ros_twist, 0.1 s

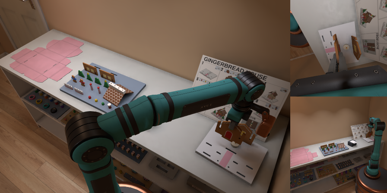R 403 -451 184, 0 1 -100, 91 -41 0, 5. Camera -227 -277 959, 66 21 -72, 25 -97 -5

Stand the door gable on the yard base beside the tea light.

twist: {linear: {x: -0.023, y: -0.043, z: -0.109}, angular: {x: -0.01, y: -0.03, z: -0.03}}
gripper: {position: 0.000}
